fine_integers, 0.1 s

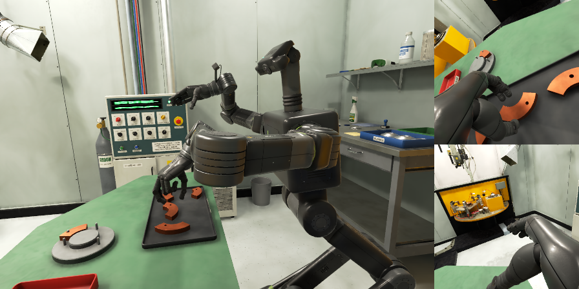R 437 -206 338, 62 52 -59, 76 -60 27, 96, tips 15 -12 123, 21 106 124, 4 106 125, -13 107 122, -28 104 102. L 456 115 55, 0 1 -100, -96 -28 0, 42, tips 15 -18 124, 24 -75 125, 6 -76 125, -10 -40 66, -21 -39 59. Base. Camera 339 839 371, -4 -98 -21, -100 5 -4
43661,-20616,33848,-23190,-13188,-13267,9600,1493,-1202,12307,2112,10563,12425,394,10632,12533,-1255,10667,12163,-2816,10435,10224,45557,11487,5531,-25129,18747,60,4224,1502,-1828,12380,2366,-7548,12499,626,-7556,12500,-982,-4026,6591,-2142,-3928,5925,0,0,0

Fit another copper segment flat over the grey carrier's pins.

43672,-20635,33841,-23194,-13196,-13271,9600,1492,-1200,12307,2112,10562,12425,393,10631,12533,-1256,10666,12164,-2816,10434,10224,45531,11546,4224,-25130,18849,82,4185,1510,-1824,12381,2363,-7509,12495,624,-7562,12497,-988,-4033,6522,-2110,-3922,5935,-19,-22,-2
